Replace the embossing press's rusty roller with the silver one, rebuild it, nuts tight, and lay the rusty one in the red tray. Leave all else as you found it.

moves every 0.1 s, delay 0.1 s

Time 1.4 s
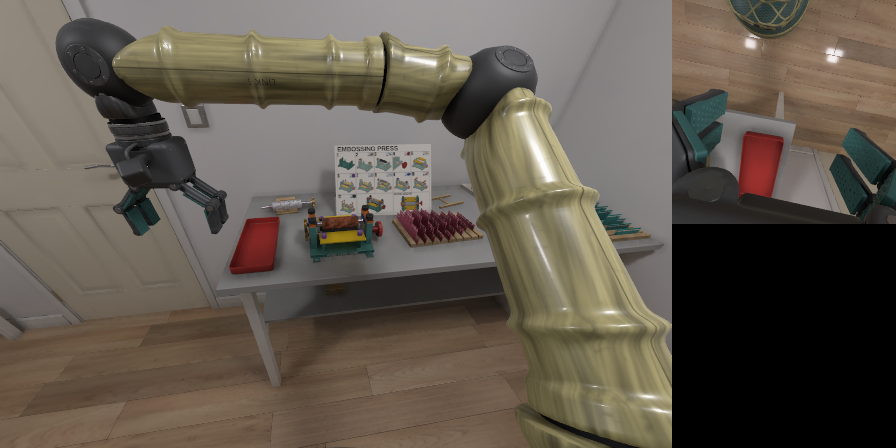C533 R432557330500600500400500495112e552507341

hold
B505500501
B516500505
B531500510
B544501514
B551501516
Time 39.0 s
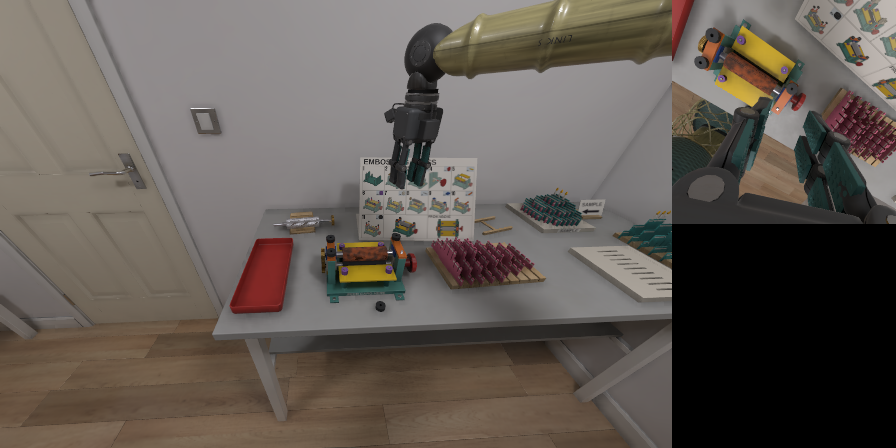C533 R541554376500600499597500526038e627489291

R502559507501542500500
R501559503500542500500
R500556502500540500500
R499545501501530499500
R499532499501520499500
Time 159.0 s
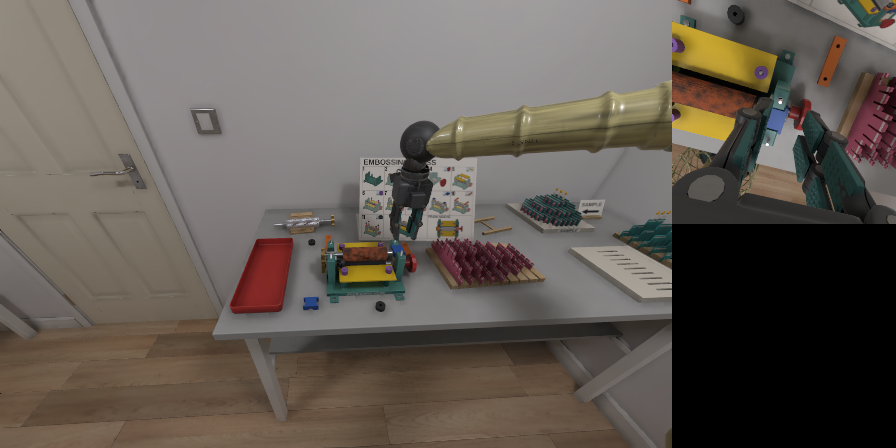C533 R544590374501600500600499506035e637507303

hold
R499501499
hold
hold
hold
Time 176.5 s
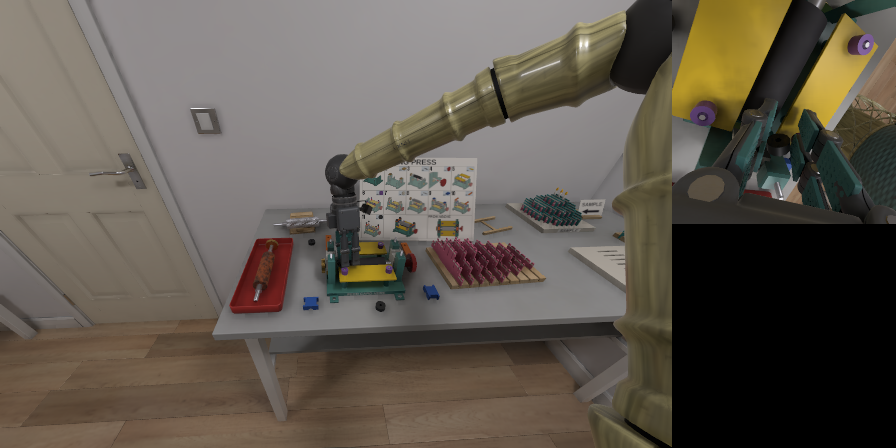C533 R507606366508595470525469408027e587491322

hold
R500498500
R500495501
R500491503
R501488504
R502483505
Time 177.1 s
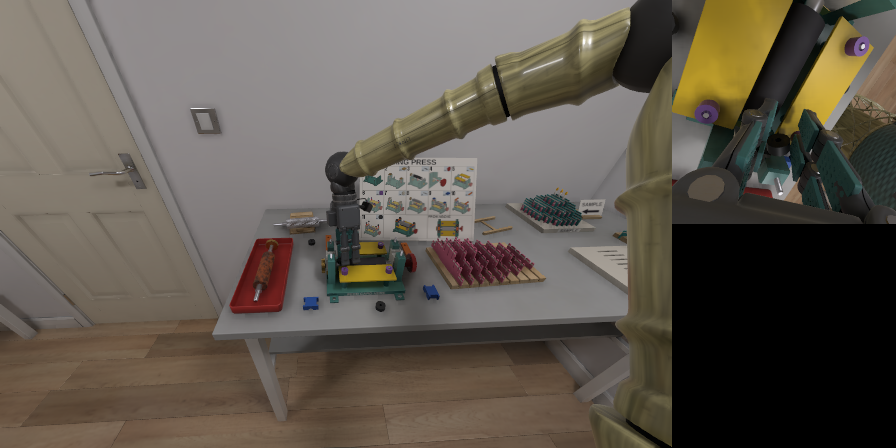C533 R507603367508595471525469408027e588490321

R503478506
R503476507
R503478507
R502483505
R501489503
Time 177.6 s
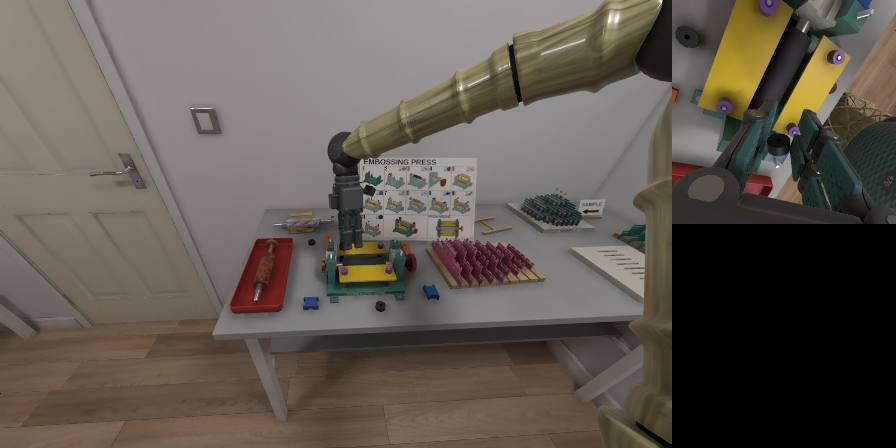C533 R509593370508595471525469408027e589488318

R500495501
hold
hold
hold
R499500505503499500500
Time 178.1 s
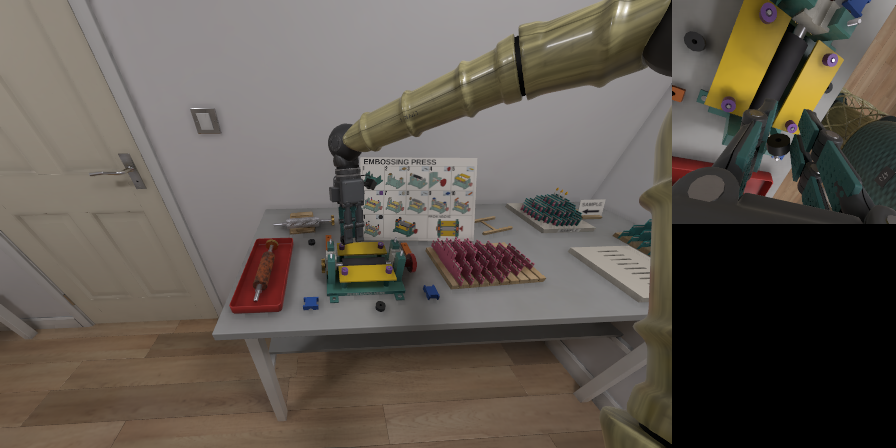C533 R509590371508595470525469408027e589487317

R498499511505498498500
R498497517507496495500
R497497523508495491500
R497497528509495488500
R497497532509495486500
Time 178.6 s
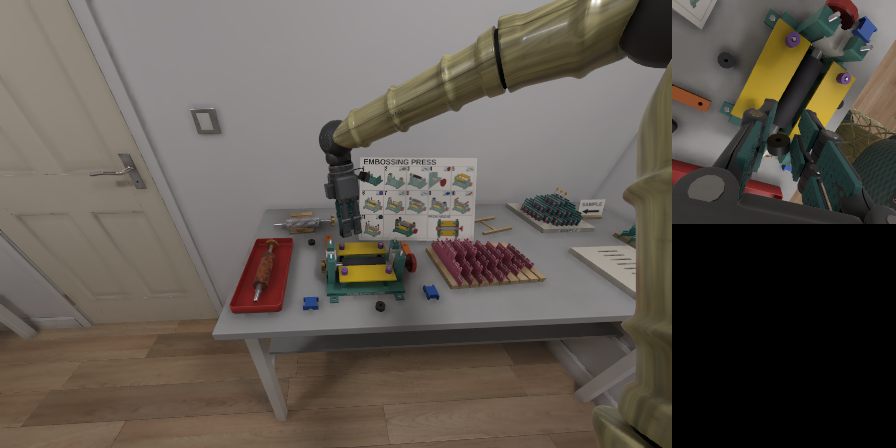C533 R508589382521596484529478407027e578484318

R497497534510495485500
R496497535511495484500
R496500536511495484500
R496504536511495484500
R497511534511496484500
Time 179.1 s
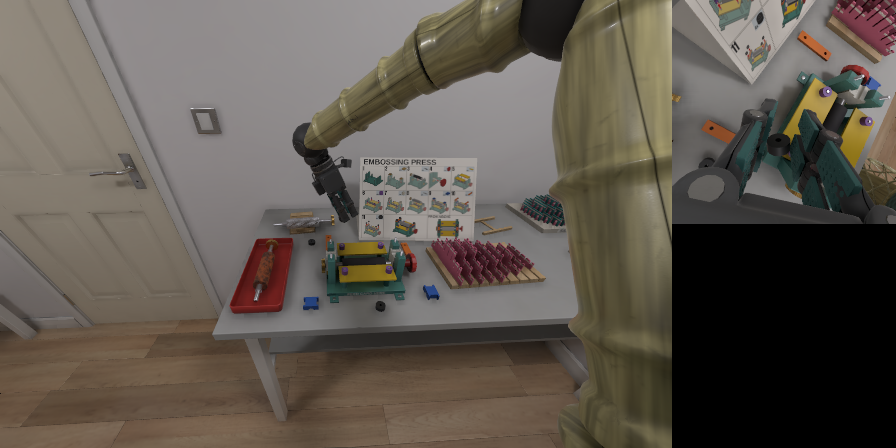C533 R506588399546589502531486406027e558483320

R497516531511496484500
R497522525511496484500
R498527519512497484500
R499528513512497484500
R500528508511497484500e457519506
